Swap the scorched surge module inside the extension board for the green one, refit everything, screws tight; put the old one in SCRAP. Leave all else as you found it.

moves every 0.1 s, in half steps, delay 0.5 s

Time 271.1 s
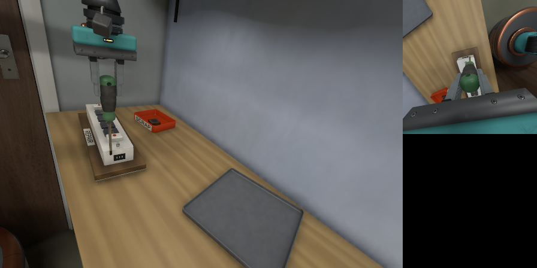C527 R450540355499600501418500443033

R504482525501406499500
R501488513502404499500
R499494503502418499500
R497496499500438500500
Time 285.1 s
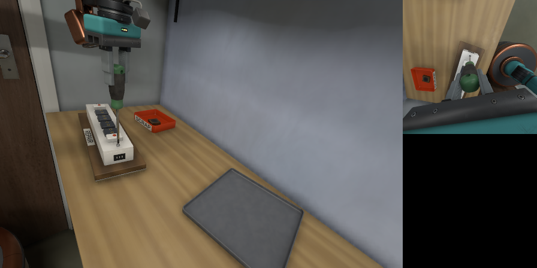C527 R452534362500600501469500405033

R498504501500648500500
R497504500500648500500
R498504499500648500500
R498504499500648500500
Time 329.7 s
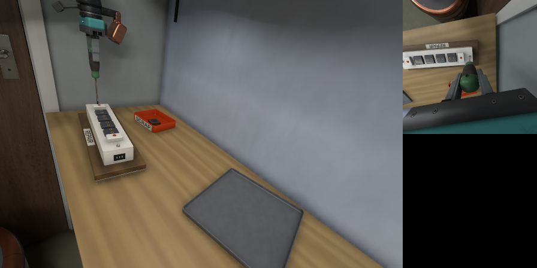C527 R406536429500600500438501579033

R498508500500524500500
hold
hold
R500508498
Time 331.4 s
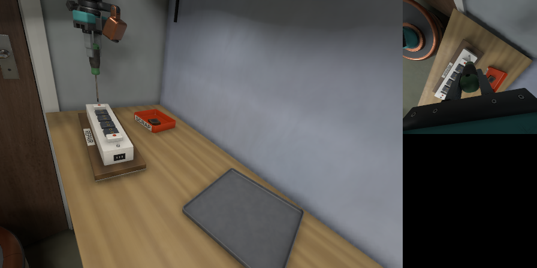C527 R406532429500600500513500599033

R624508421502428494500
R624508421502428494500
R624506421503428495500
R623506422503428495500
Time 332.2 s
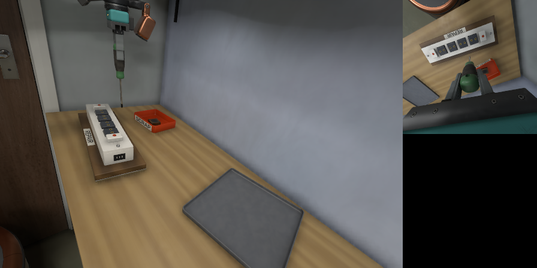C527 R437528410503600503446500584033

R622508423504426498500
R622508424504426498500
R622508425504428499500
R620508423504428499500
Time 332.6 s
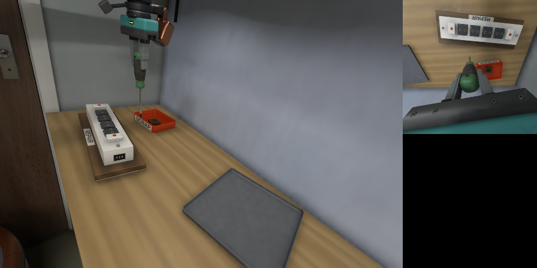C527 R458530398503600506417499556033

R620508422504428500500
R620508423504428500500
R621508422504428500500
R618508425504428501500
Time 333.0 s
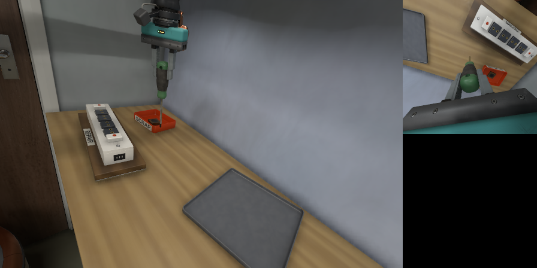C527 R478531386501600510402500518033

R619508424504428501500
R618510424505428503500
R617516423507432504500
R608530428508440509500
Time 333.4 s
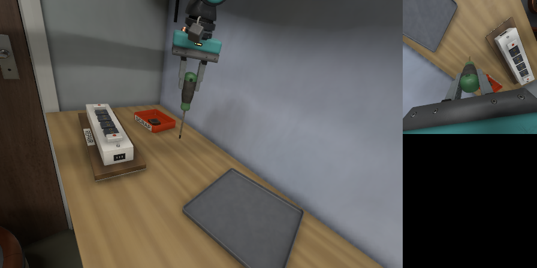C527 R498533374497599512403500478033

R594546437512452514500
R575562449515468519500
R560574459516482523500
R542572469515492521500
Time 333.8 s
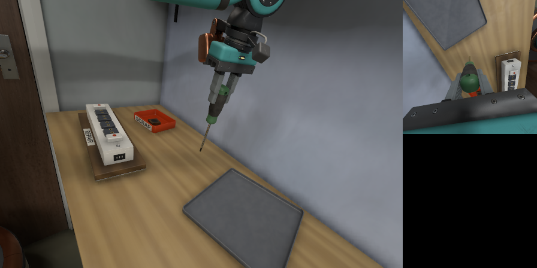C527 R517534361491599513419500441033

R528558480513496518500
R515538487509498513500
R505516494505500507500
hold
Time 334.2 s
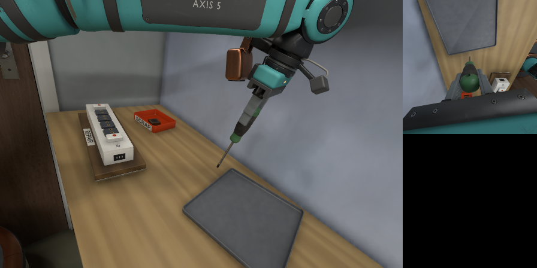C527 R534541350480597515441500420033

R497498502
hold
hold
R498498501
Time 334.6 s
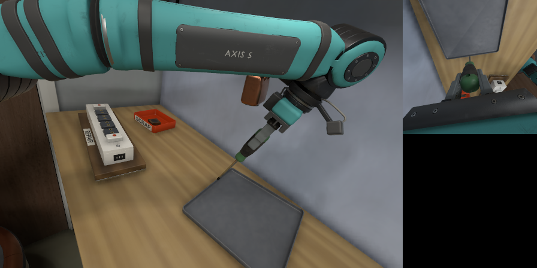C527 R541552346469593521444500417033

hold
R497496502
R496496505
hold
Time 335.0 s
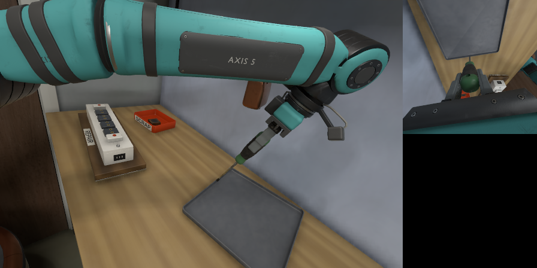C527 R541553346468592522444500417033

hold
hold
hold
hold
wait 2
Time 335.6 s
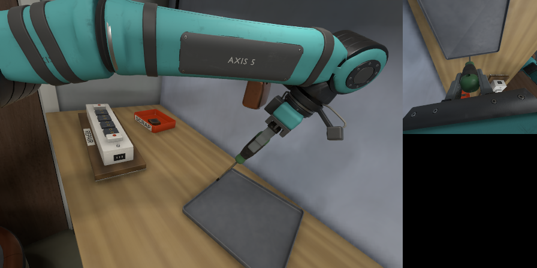C527 R541553346468592522444500417033

R497510499500500500508
R499522498
R510532490
R524536481500500500508
R545542467
R560548457
R571562451499500498508
R571574451
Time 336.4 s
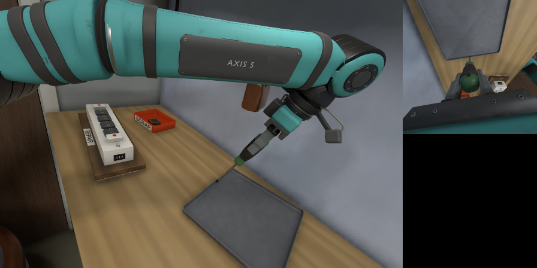C527 R541555346468592522444500417033

R564580456
R558584458498500497500
R550588463
R542590469
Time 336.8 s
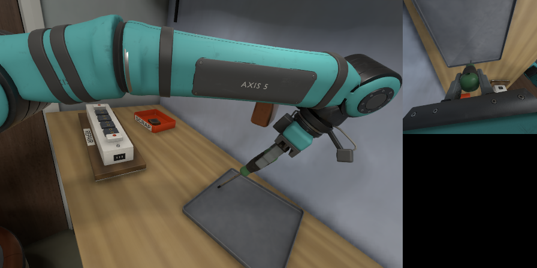C527 R548562341467592523444501417034

R531582478498498497500
R521570485
R513552491
R507542493
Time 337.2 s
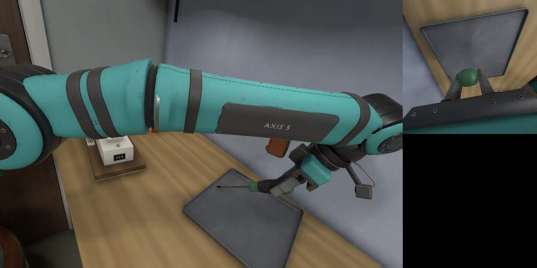C527 R559575333468592523443500418034

R506536494
R504532495
R502520499
R500510500
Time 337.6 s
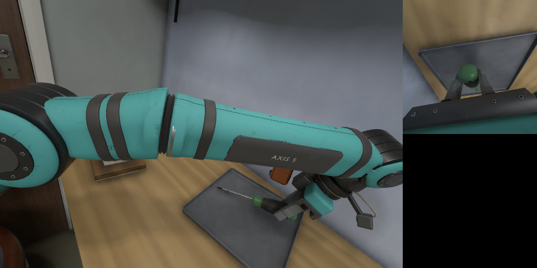C527 R565589330468592522444500417034

hold
hold
hold
R498498501498500497517
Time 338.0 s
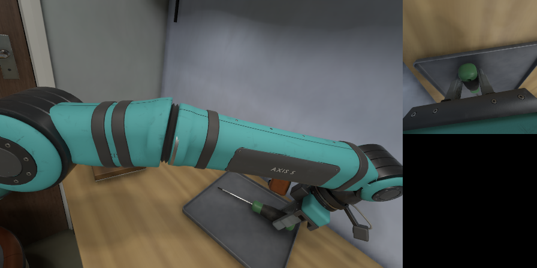C527 R566594329468592522444500417034

hold
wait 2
R497496499
hold
hold
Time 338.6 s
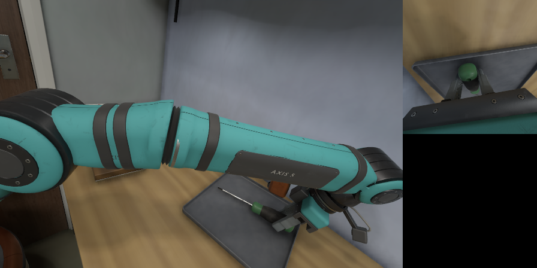C527 R566596329468592522444500417038

R497488499
R498480501
R498460501
R496444501
R489424498494500492500
R479406495488500482500
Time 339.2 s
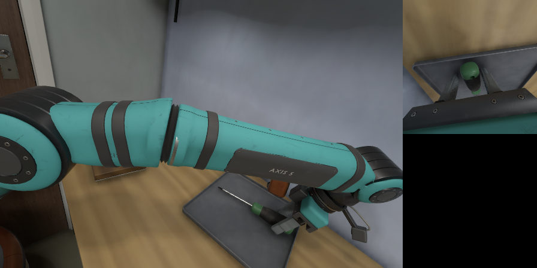C527 R566596329469593521444500417051

R473386492480500470500
R467370491475500464500
R467370491475500464500
R470382491478500467500
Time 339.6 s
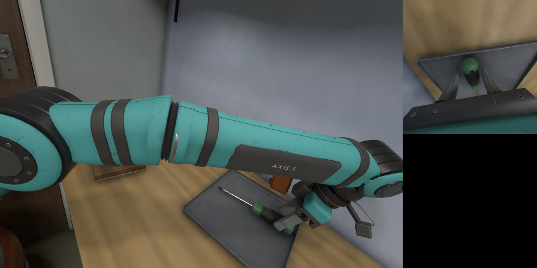C527 R566592329469593521444500417051

R476406492482500473500
R484432494487502480500
R489460498
hold
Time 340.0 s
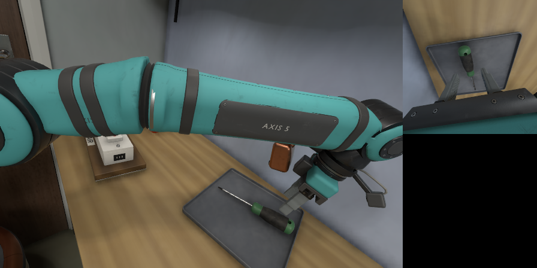C527 R563575327481597513444500417051

hold
hold
hold
hold
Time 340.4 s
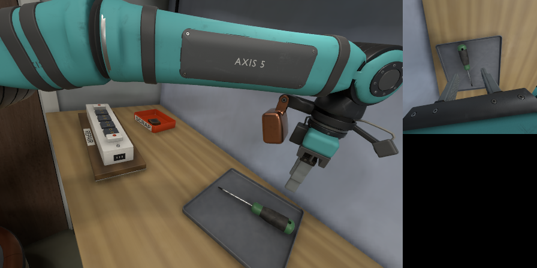C527 R559559326498600502444500417051

R497494502
hold
hold
hold
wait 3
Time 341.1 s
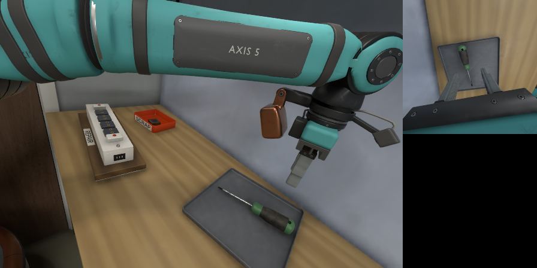C527 R559557326500600500443500418051

hold
hold
hold
hold
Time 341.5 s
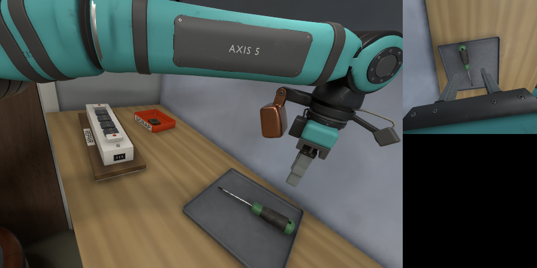C527 R559556326500600501443500418051

hold
hold
hold
hold
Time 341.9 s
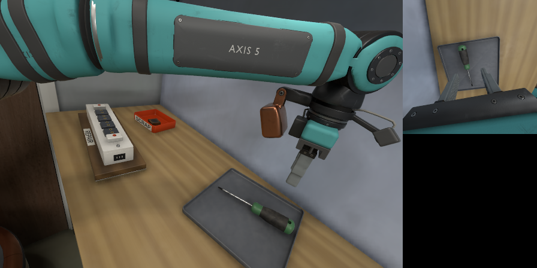C527 R559556326500600501443500418051

done
